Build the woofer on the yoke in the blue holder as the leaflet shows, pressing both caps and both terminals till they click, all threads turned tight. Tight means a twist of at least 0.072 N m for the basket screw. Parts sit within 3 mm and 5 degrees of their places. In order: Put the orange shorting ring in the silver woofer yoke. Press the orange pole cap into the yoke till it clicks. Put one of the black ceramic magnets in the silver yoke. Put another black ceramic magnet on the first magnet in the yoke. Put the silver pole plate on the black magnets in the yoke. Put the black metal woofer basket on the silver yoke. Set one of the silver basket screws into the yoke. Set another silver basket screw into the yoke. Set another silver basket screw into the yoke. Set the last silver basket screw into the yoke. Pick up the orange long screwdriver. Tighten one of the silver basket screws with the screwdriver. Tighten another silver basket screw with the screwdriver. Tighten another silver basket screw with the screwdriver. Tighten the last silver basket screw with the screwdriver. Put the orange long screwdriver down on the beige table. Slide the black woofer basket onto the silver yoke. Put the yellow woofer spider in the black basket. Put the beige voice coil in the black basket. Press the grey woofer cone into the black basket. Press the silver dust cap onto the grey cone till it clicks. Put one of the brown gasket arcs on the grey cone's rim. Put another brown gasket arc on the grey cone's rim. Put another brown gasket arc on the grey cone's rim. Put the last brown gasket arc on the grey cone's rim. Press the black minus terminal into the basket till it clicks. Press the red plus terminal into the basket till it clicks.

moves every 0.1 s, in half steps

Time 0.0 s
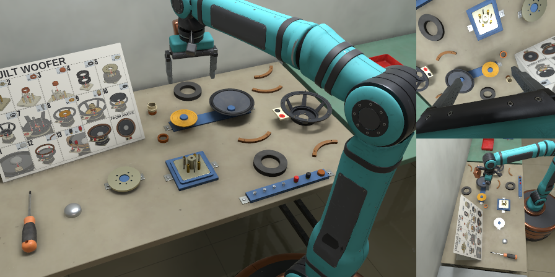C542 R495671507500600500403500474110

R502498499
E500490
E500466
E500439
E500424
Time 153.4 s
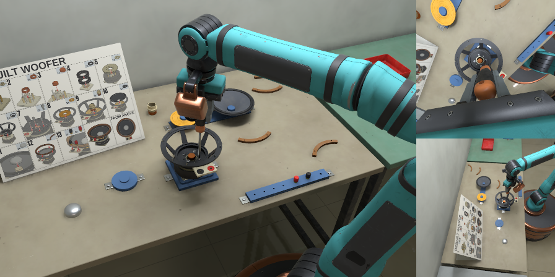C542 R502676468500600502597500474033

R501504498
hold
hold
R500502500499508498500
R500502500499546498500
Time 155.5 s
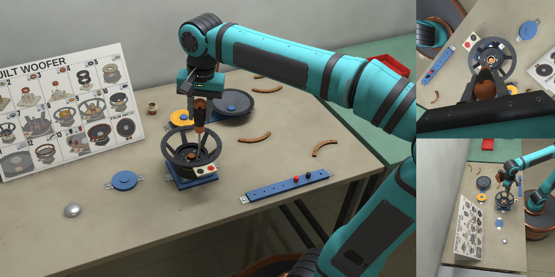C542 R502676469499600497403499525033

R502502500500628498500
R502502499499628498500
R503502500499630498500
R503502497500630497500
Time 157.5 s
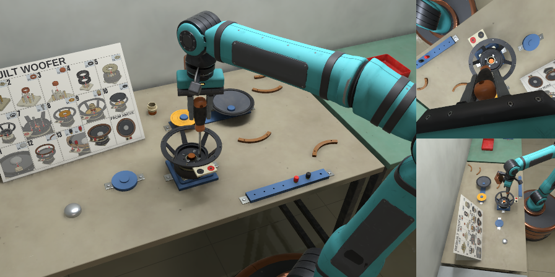C542 R502675469501600498401501489033

R501498496500374502500
R502498496500372500500
R502498497500372500500
R501498499500372500500
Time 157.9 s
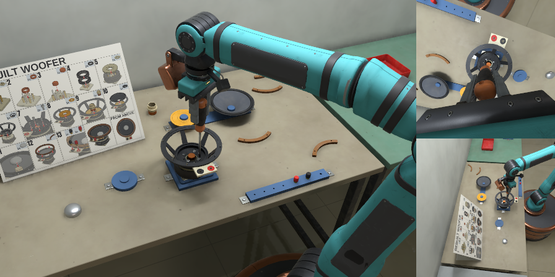C542 R502675468502600500449501414033

R501496497498374501500
R501496497500372500500
R504498498500372500500
R504498498500372500500
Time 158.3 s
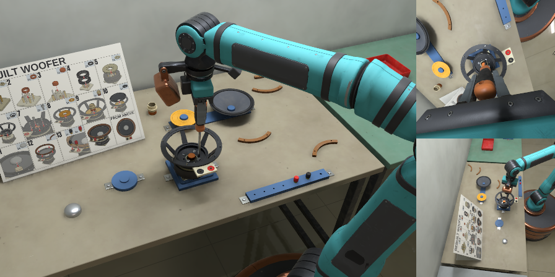C542 R502675468502600501529501404033

R502498499500374500500
R501496498500374500500
R501498498500376500500
R502502499500410500500
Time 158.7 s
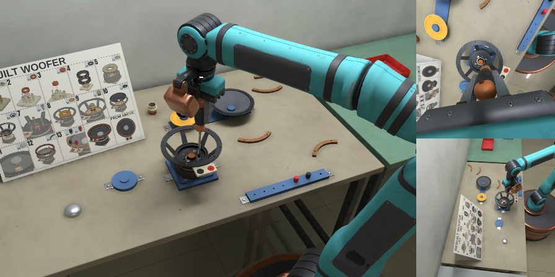C542 R502675468500600502589501455033

R502510499499454498500
hold
R502504499502496499500
hold
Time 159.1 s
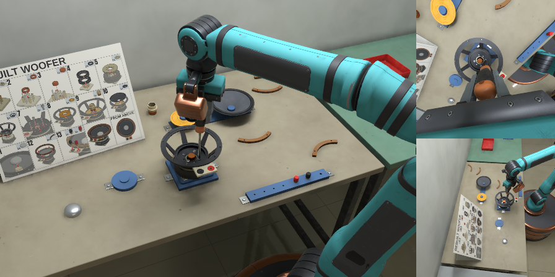C542 R502676468500600502597500475033

hold
hold
hold
R501502498500544498500
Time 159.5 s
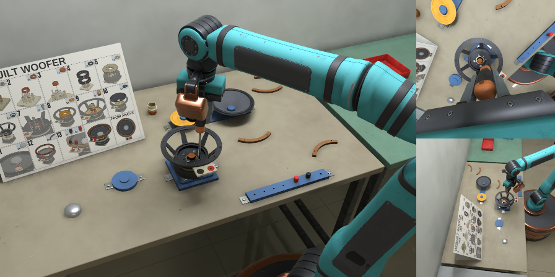C542 R502676468500600502597500475033

R500502498500586498500
R499502498501614497500
R501502497502618499500
R502502499502620499500
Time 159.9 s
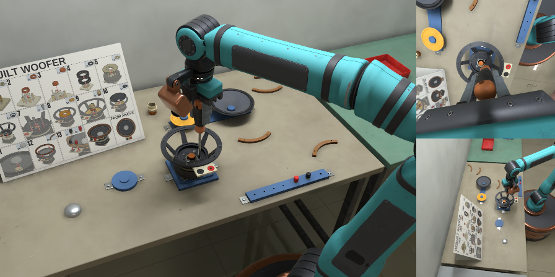C542 R502676468502600501565500424033

R501502498500620500500
R501502498500620500500
R501502498503616499500
R500502498502602498500
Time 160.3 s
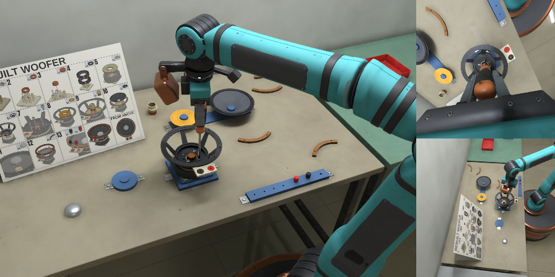C542 R502676468502600500496500400033

R502502498502586498500
R502502500502574500500
R502502499502568499500
R502502499500554500500
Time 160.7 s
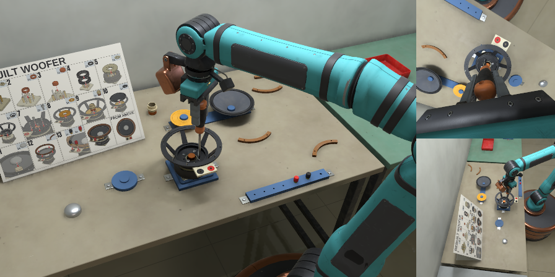C542 R502676468502600499449500414033

R502502499501540497500
R502502499502530499500
R502502499502528499500
R502502499502526499500
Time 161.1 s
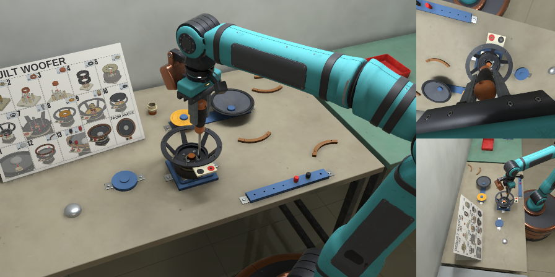C542 R501676468501600498433500426033

R501502499501526499500
R501502499501526499500
R503502500500526500500
R503502500500526500500
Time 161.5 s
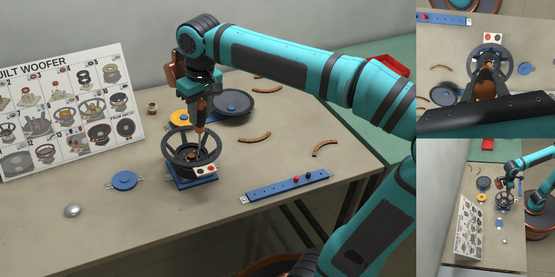C542 R501676468501600498423500436033

R503502500501526498500
R501502498501528498500
R501502498501528498500
R501498498500494500500
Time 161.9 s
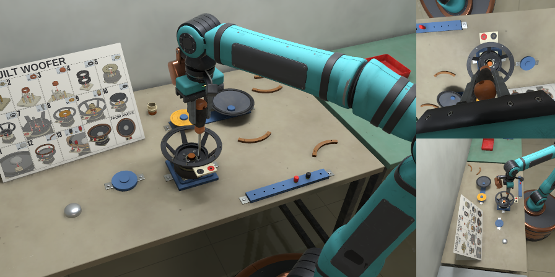C542 R501676468501600498415500448033

hold
hold
hold
hold
R501488498
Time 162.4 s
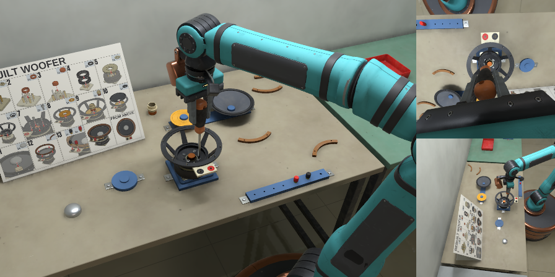C542 R501676468501600498418500442033

R501480498500492500500
R500478500498456499500
R497484500497416498500
R496488499497390497500
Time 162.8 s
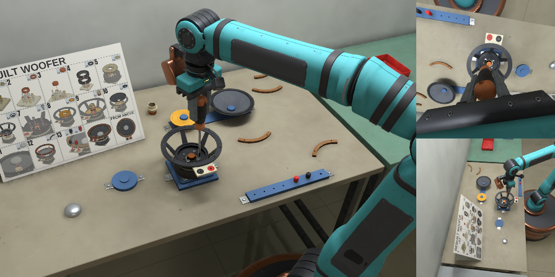C542 R501673469502600498435500424033

R495492497499382498500
R493494492500380500500
R489496491501380502500
R485496490498380502500
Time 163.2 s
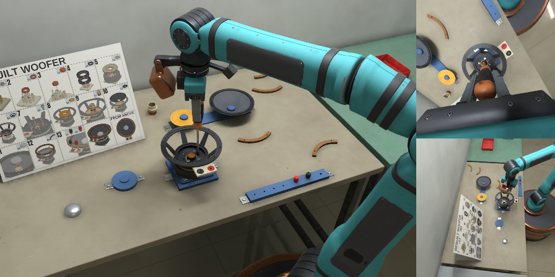C542 R500672468504600500506500400033

R483498489498380500500
R483498487500380500500
R484498488500380500500
R486496489500380500500
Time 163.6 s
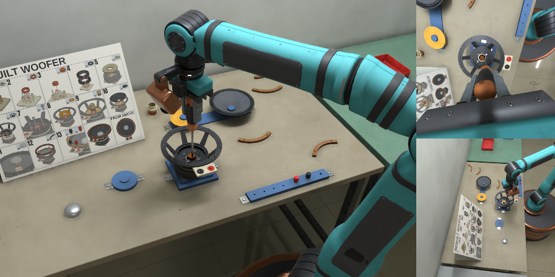C542 R496672466503600502575499433033

R488498489500380500500
R491498493500380500500
R498500494500380500500
R502502498500380500500
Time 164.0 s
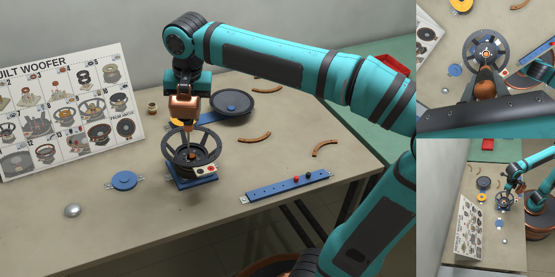C542 R494673465500600504600499505033

R502506498500388500500
R502504499500424500500
R501500498500464500500
hold
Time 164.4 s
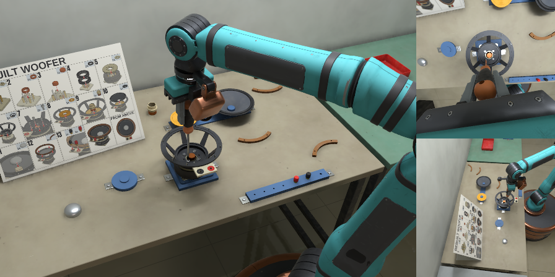C542 R494674465498600503584500554033

hold
hold
R503500499
R503502499
R503506499
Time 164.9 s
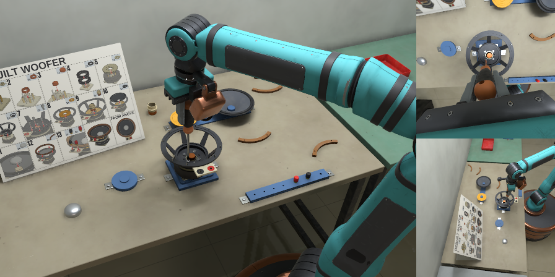C542 R495674465498600503583500555033

R501508498501498498500
R501510498
R501508498
R503496499
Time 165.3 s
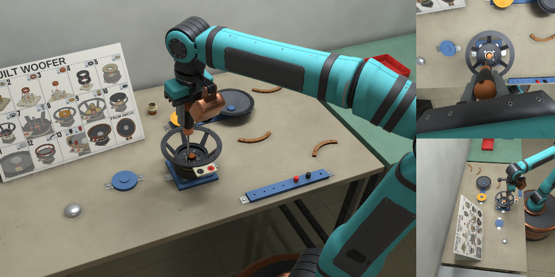C542 R494675465498600504583499556033

hold
hold
hold
hold
hold
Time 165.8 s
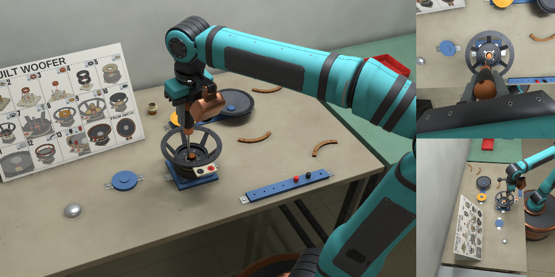C542 R495675465499600503583499556033

R501500498502544501500
R499502497502588501500
R499504497502618501500
R499502497501624498500
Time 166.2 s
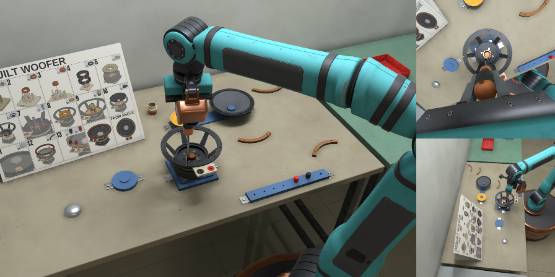C542 R494675465500600504599499515033

R498502500500626500500
R500500500500626500500
R500500500500626500500
R500500500500626500500
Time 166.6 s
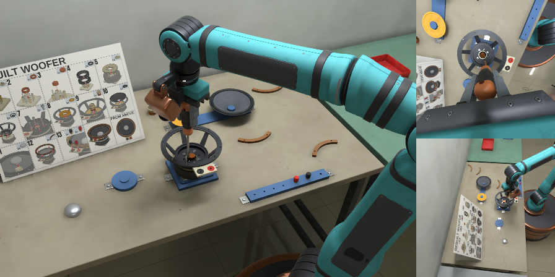C542 R494675465504600502572499430033

R500500500503626500500
R500500500502626501500
R502500501502628501500
R502500501502630501500
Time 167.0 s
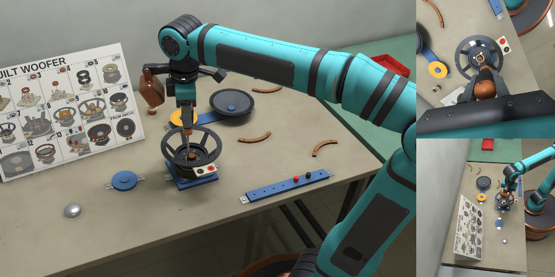C542 R494675465504600499498499400033

R502500500502632500500
R502500500502634500500
R503500501502632499500
R503500501502630499500
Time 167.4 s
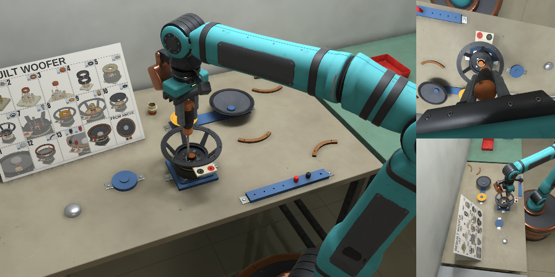C542 R494675466502600496423499436033

R503500500500628500500
R504500501502628501500
R504500500502626501500
R504500499502626498500
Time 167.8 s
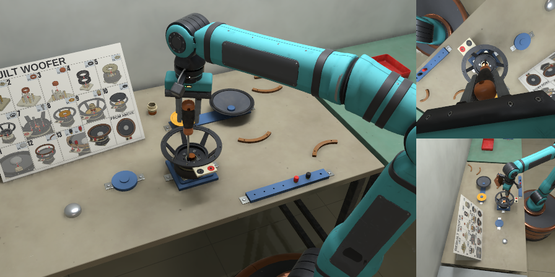C542 R494675466498600496401499513033

R502500498502626498500
R503500497501628498500
R504500498502626499500
R503500498500624500500
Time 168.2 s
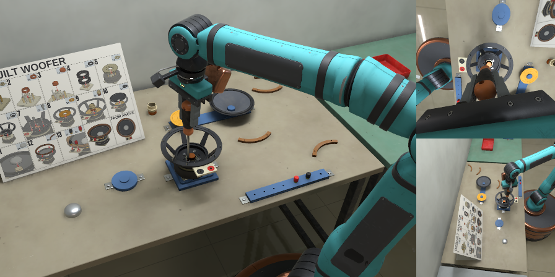C542 R495676466496600498442499581033

R503500497500622500500
R502500497501622498500
R501500496501622498500
R502496496500594500500
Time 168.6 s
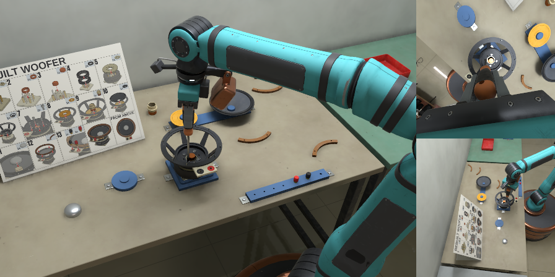C542 R495676465497600501516499599033

R502490498500552500500
R502486500500490500500
R502488499500434500500
R502494500500396500500
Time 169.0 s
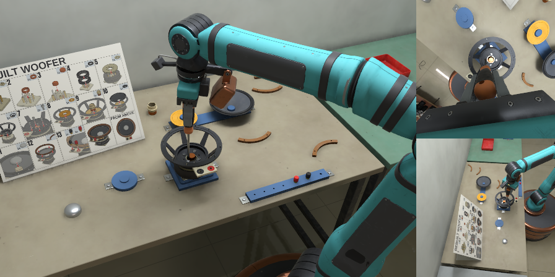C542 R495674465496600500503500600033

R502496500502382500500
R500498502502378500500
R499498502500376500500
R498498499500374500500
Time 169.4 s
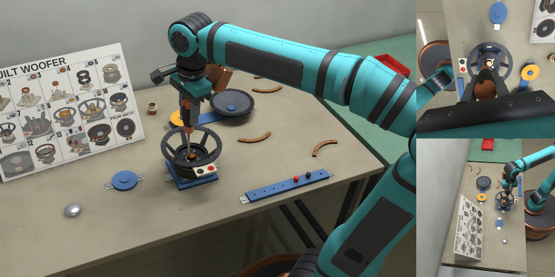C542 R495674466497600498439499579033

R498496499500374500500
R499496498501374502500
R499498498501374502500
R499498498500372500500
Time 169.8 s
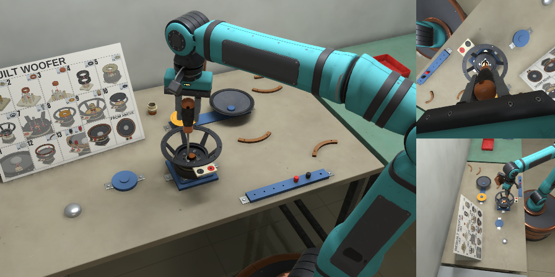C542 R494674466499600497400499510033

R500498496500372500500
R498498498498372500500
R499498496500374500500
R499498497500374500500
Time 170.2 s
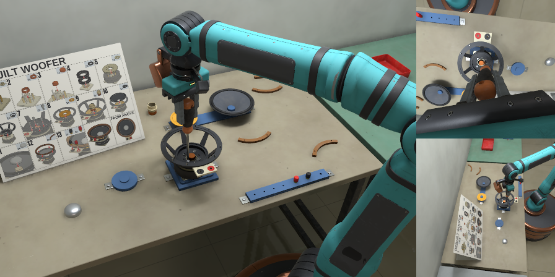C542 R493674466503600497433500426033

R501496496500372500500
R502496496498372501500
R502498495498372501500
R503498495500374500500
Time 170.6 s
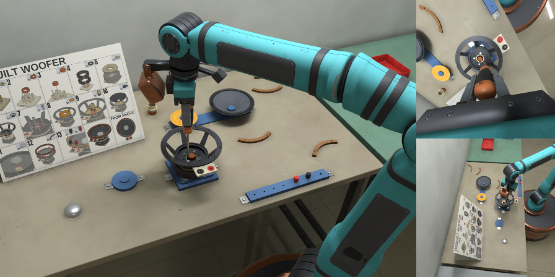C542 R494674465504600499499499400033

R502498496500374500500
R503498496500372500500
R503498497500372500500
R504498498500372500500
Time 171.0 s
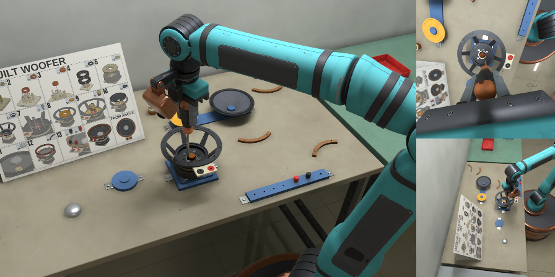C542 R494674465503600503579499439033

R504498499500390500500
R503504498500432500500
R502508499
R501508498
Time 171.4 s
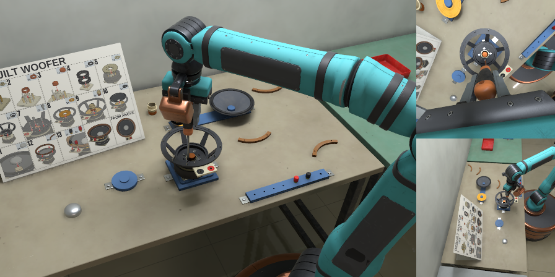C542 R494675465502600504597499475033

hold
R501500498
hold
hold
R501500498500508500500
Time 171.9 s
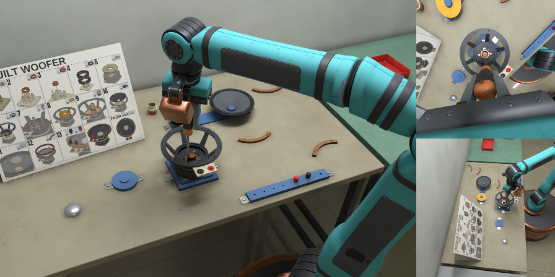C542 R494676465502600504597499475033

R502500499500546500500
R500502500500588500500
R500502500499618498500
R500502500500626500500
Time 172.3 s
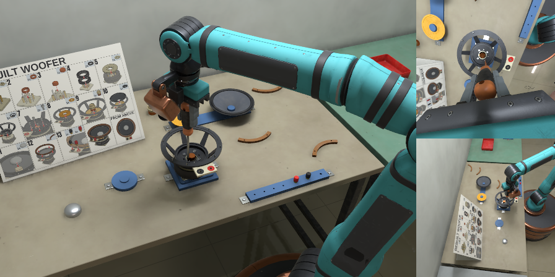C542 R494676465504600502569499427033

R502502499500628500500
R501502498500628500500
R500502500500630500500
R500502500500630500500
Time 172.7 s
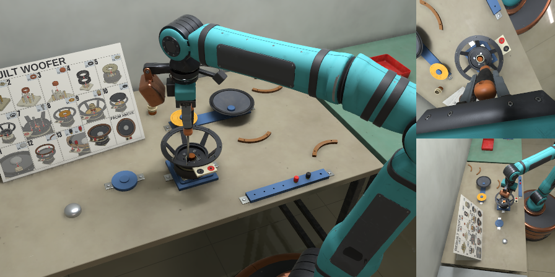C542 R494676465504600499493499400033

R502502500500630500500
R502502500500628500500
R502502499500628500500
R502502499500628500500
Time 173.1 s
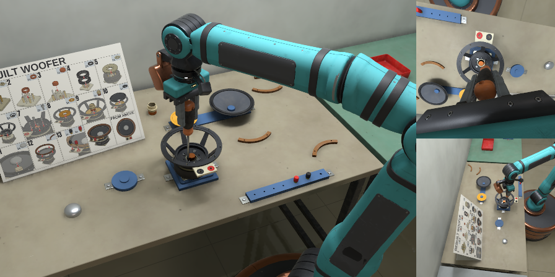C542 R494676465502600497429499429033

R501502499500630500500
R503502499500630500500
R502502501500628500500
R502502498500628498500
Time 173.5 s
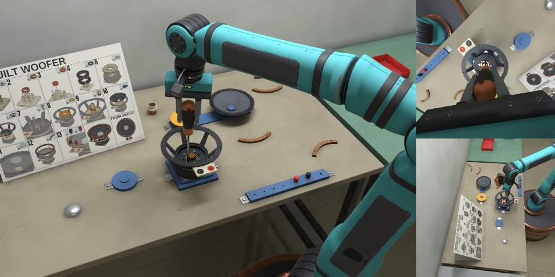C542 R494676466498600496401499514033

R502502498500628498500
R501502498500630500500
R504502498500628500500
R503502498500626500500
